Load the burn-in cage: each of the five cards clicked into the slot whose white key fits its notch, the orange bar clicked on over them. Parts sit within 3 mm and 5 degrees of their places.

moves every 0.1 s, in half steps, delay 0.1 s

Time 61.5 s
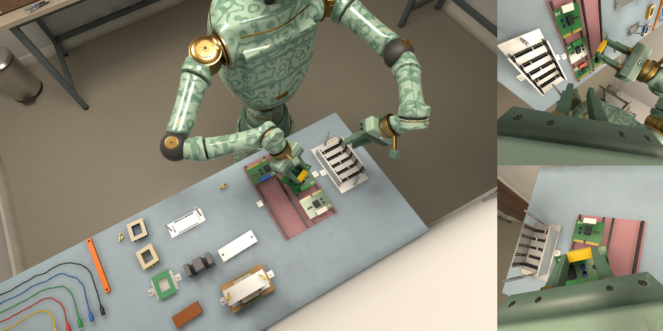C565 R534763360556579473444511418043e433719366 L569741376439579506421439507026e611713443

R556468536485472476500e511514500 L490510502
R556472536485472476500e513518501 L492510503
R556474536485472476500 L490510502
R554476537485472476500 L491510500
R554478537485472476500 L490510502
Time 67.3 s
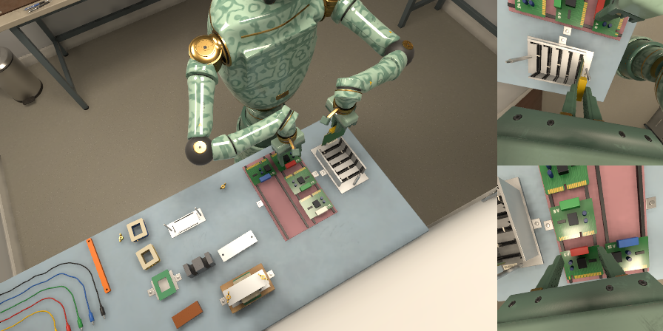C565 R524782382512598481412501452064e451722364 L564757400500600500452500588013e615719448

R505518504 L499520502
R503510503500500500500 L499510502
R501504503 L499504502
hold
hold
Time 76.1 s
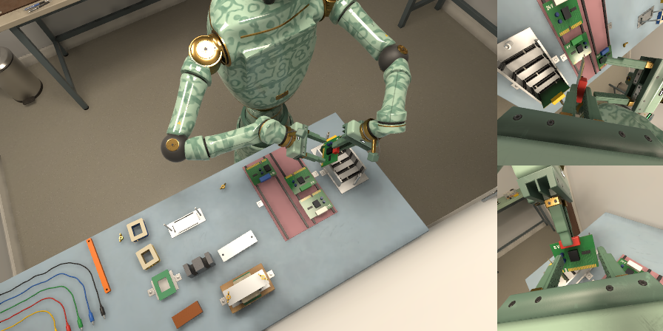C565 R547749373585551486481504402064e430720368 L562749379448585508418448523013e609717442

R476516454515528524500 L506484511488532482500
R484522453515528524500 L505486513488532482500
R490524454515528524500 L507488514488530482500
R495528452515528524500 L509488515487532479500
R498532451515528524500 L509490515489532480500
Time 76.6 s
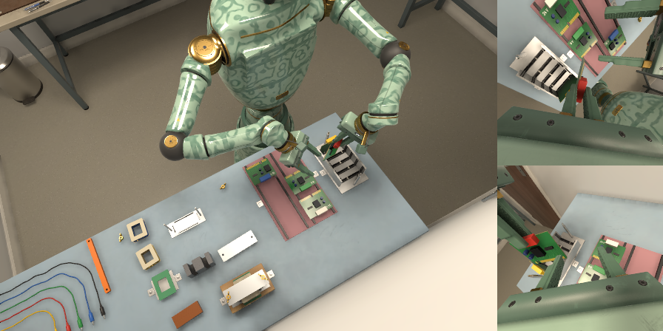C565 R542755361566571476456511411064e436716365 L563746382466593511421465550013e608712440

R500534452515528524500 L506490516488532482500
R504534451515528524500 L506494516488530482500
R508538453515528524500 L508494517488530482500
R510540454514528524500 L507498518488530482500
R511542455514528524500 L507502518488530482500e505508504
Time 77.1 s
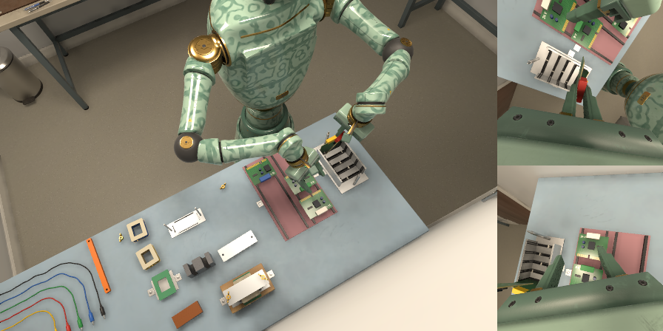C565 R543764349545585474435511425064e447714363 L565745385484598508432483572013e609710441

R515546456515528524500 L509508519488532482500
R515546461514526522500 L510518522490530483500
R515546467513524521500 L511542525494518489500
R514542473512522518500 L509562524
R514536482509518515500 L506564516
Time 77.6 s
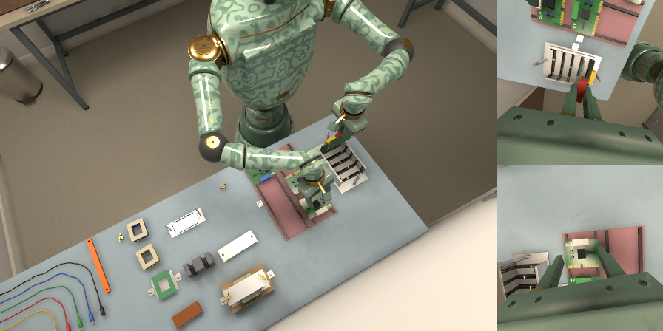C565 R547776338521595478417505444064e465715363 L567749390500600501451499587013e612714444

R511530490506514511500 L503552508
R509524495504508506500 L500538504e495540511
R505520498 L498524504
R504514502 L499514502
R502508501 L498508499
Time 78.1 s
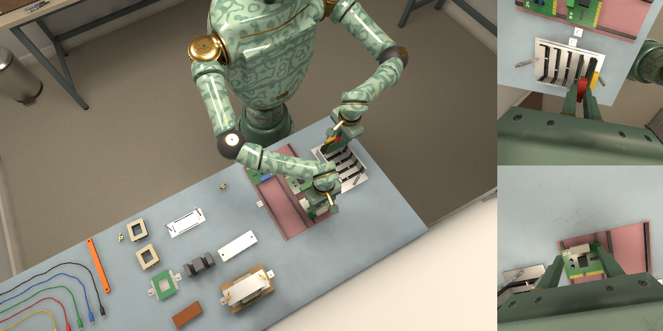C565 R550784335510598482412500453064e476718366 L569762393500600501451499587013e612725447

hold
hold
L499498502498502499500
hold
L499498502500500500500
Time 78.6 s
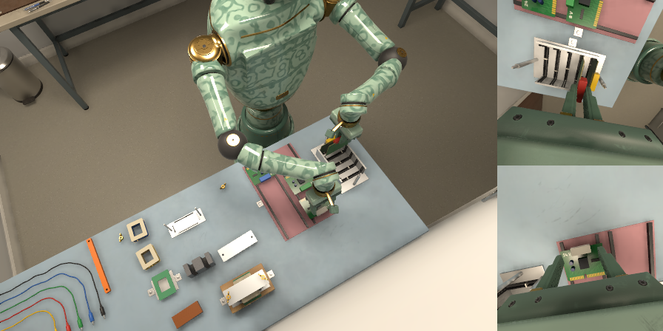C565 R550785335510598482412501453064e477718366 L568763393500600500451500587013e611726447

hold
R500500500
R499508502499502502500 L499502502498500499500
R499520502 L499506502496500498500
R501528503 L499514502
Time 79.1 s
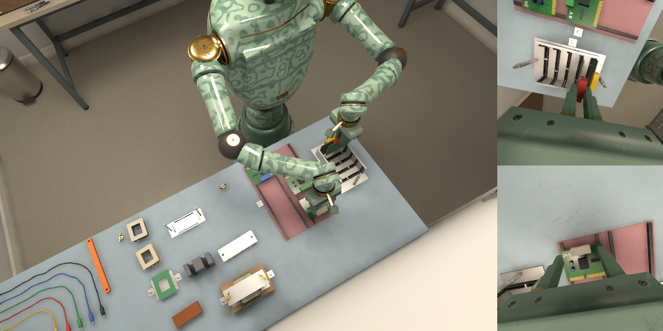C565 R550786335510598482411500453064e477719366 L568763393500600500451500587013e611726447

R501530503 L500520500
R501526503 L499524502
R500522500 L499524502
R500514500 L499524502
R499508502500500500460 L499526502
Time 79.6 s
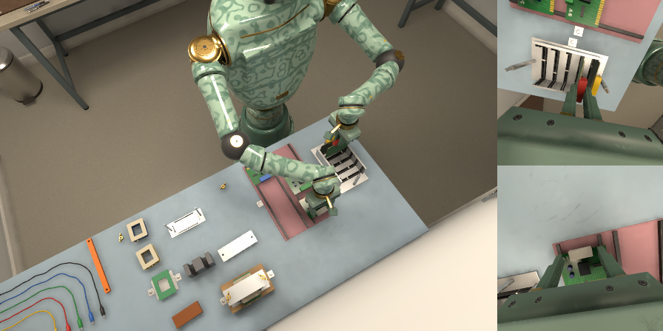C565 R550793335509598482411500454064e479722368 L568769393501600499451502587013e611731449

R497502501500500500460 L500528500
R497500501500500500460 L499528502
R500498500498500499490 L499526502
R500498500498500499490 L499526502e490528509
R500498500500500500490 L500522500
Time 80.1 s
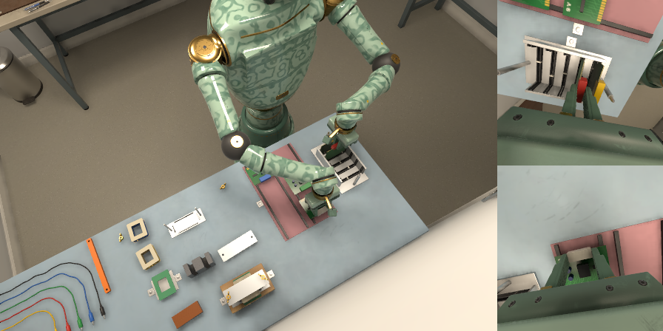C565 R550794335509598481411500454043e479723368 L569777393501600499451501587013e609737451

L500520500
hold
L499518502
L499506502
R500500500 L501494503
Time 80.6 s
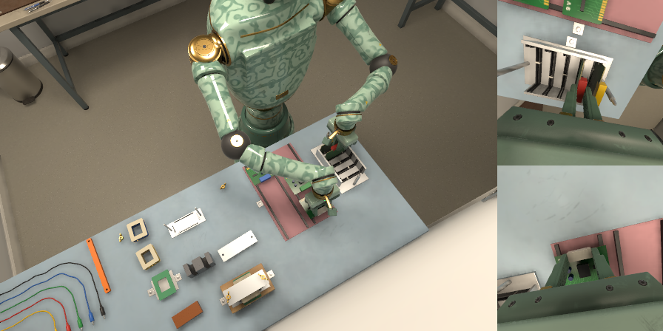C565 R550794336509598481411500454043e479723368 L569777393501600499451502587013e608738451

L501492503
hold
L499490502
hold
R499496502 L499492502500500500510
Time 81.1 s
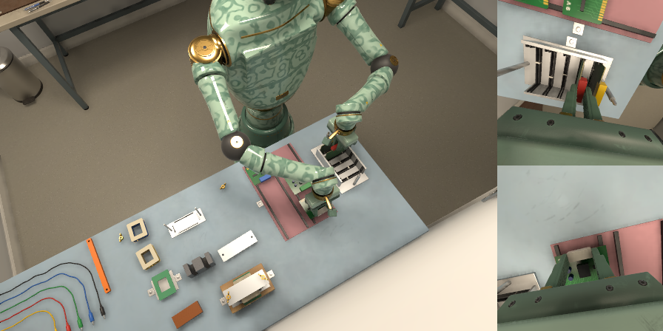C565 R550794335509598482411500454043e479723368 L569777393501600499451501587013e608737451

R499484502 L499492502500500500506
R500470504 L499496502
R500452511496492494500e474472484 L501502503
R499440517490484487500 L499500502
R500436524488480482500 L499480502
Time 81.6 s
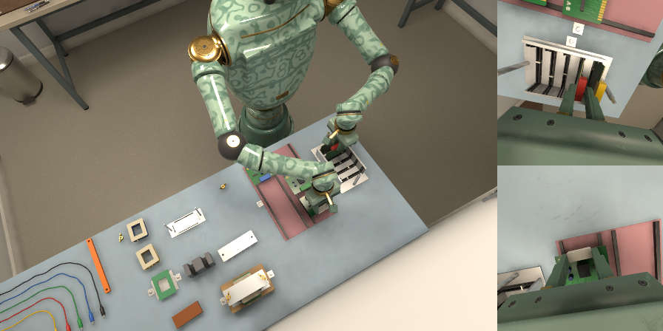C565 R550787337513597480413501451043e476720366 L569776393501600499451501587019e609737451

R501440531489478480500 L497458501
R502446536487476479500 L502440496504492506500
R503450538487474481500 L501432492508482512507
R504456539487476481500 L503436488511474516500
R504460539487476479500 L502444486512472518500e503456484
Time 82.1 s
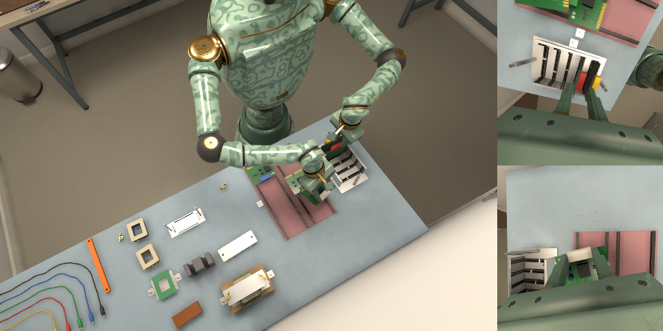C565 R551772345534590473426508433043e462715363 L569764392495600502445496583026e611728448

R504464541487476479500 L502454481513470519500e499468487
R505464542487474479500 L501458478513470519500e497472488
R505468542487476481500 L501464478512470518500
R507470543487476479500 L503466479512470518500
R508472545487476479500 L502470481512470518500
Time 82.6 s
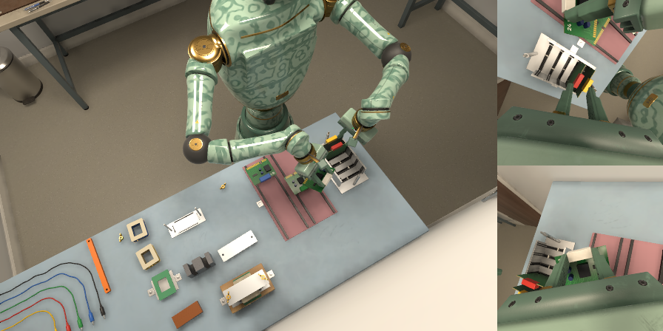C565 R552763357558577473446511416043e449717363 L569752386475596510426474562026e611717444

R507474543487476479500 L500474480512470518500
R510476542487476479500 L498478479512468518500
R510478542486476478500 L498480479512468518500
R513480541486474478500 L498484479511470520500
R513480539487474479500 L497488481513470521500
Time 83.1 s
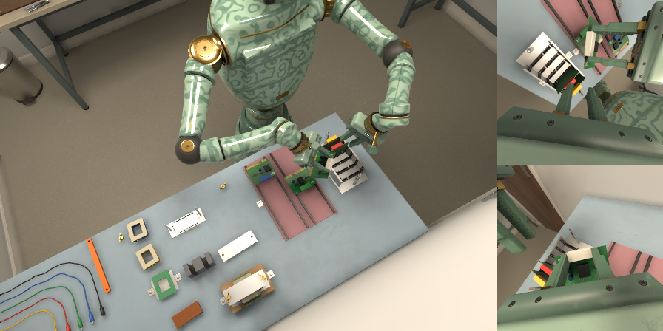C565 R555757367576562479468508406043e443721365 L569746380457589511418456536026e610714442

R517484540487476479500 L497492483513470519500
R517486536487478481500 L493496486512470518500
R517490530488480484500 L491502491509474515500
R516492523491482485500 L492504494508478512500
R513496515494488489500 L495504498505486509500
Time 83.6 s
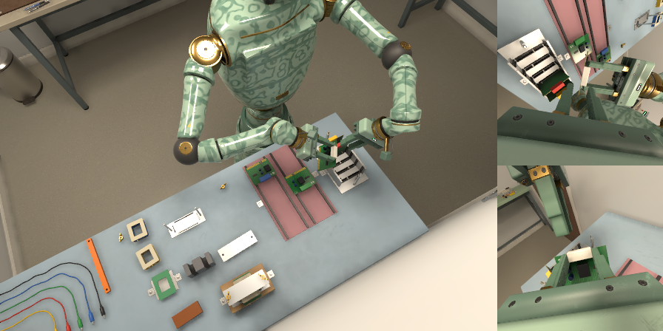C565 R559754375587548488486502401043e441725366 L568746377442581507420442513026e610715443

R508498508496492494500 L494504499504492506500
R505498504 L496504500501496503500
hold
hold
L499498502500500500500
hold
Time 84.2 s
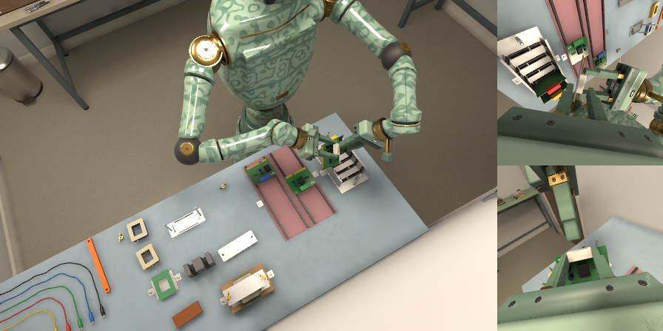C565 R561753377589544492491500400043e441727366 L567747377439579506421439507026e611717443

hold
L490510502499498502500
L479522504498496504500
R499500502 L474528504
L479524504
L484516502
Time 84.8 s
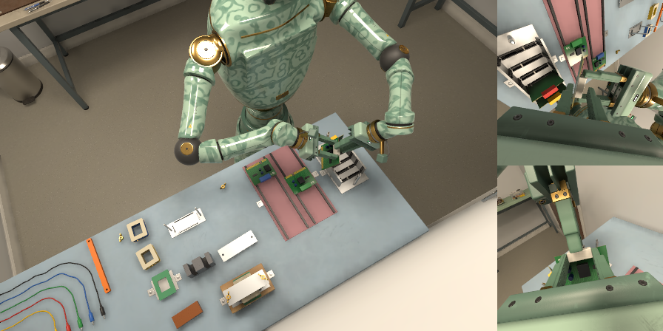C565 R561753377589544492491500400043e441727366 L563751377437578504422437506026e610722444

L491508500
L496502500
hold
L499500502
L499500502500500500474
hold
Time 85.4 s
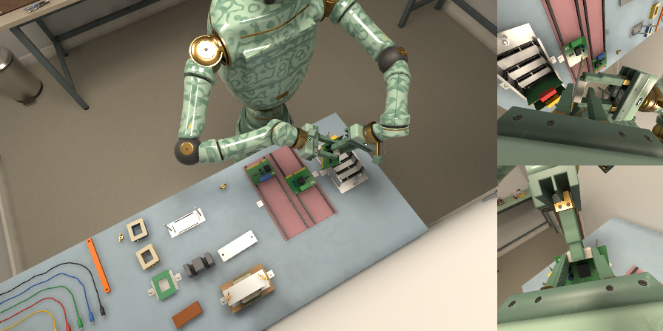C565 R561753377589544492491500400043e441727366 L561753377437578504422437506025e610723444

hold
hold
R500500500501500498515
hold
hold
hold
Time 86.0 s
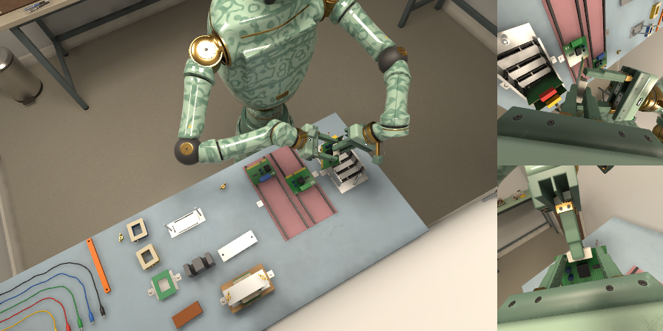C565 R561753377590544492491500400058e441727367 L561753377438578504422438506013e610723444

R486492502498500499506 L501496503499504497500
R461484504e462478501 L501490503496510494500
R431480502502506505500e438466505 L501484503492518488500
R408482501510516513500 L505482504490526483500
R400490499513522519500 L506482505488530482500
